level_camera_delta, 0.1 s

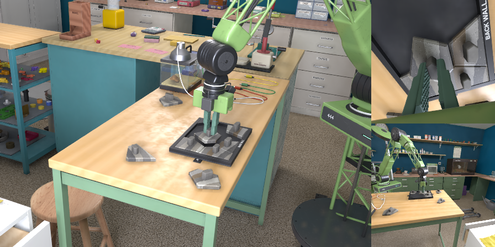R 105 517 1084, 0 100 0, 87 0 -50, 14. Base. Camera 554, 2 41 91, 100 -6 0

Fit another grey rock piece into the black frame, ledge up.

R500502499500500500494 B500500500
